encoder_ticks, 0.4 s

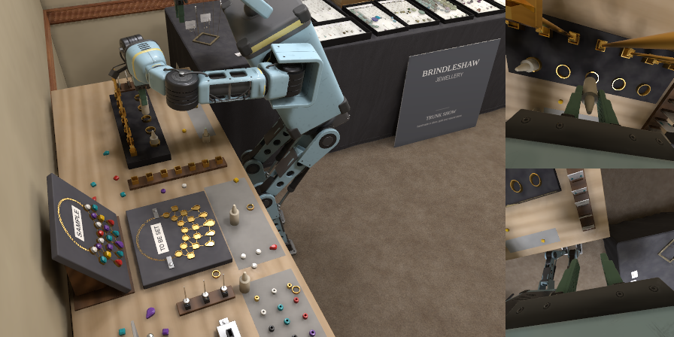R joints 154 70 -94 127 -62 105 -128, 351 -311 278, 1 1 -100, 15 -99 -1, 40. L joints 122 13 -90 83 94 -91 79, 529 18 127, -1 0 -100, 16 -99 0, 27. Torso joints 394. Base. Camera 439 1396 1033, -17 -71 -68, -98 21 2
3800,2841,979,3491,1348,3245,593,40,3434,2194,1019,2988,3121,1014,2950,27,394,0,0,2048

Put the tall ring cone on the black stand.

3800,2842,979,3491,1348,3244,593,40,3413,2182,1010,2973,3101,1032,2946,0,394,0,0,2048
